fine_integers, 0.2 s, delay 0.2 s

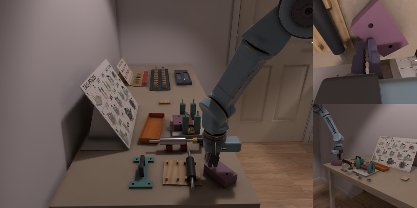R 523 135 57, 2 -1 -100, -57 -82 0, 5. Base. Camera 127 605 529, 76 -51 -41, -57 -82 -3
52270,13498,5717,29930,-9309,365,541,0,0,0

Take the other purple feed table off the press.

57415,10929,11511,31465,-732,-344,6378,1,-1,-2
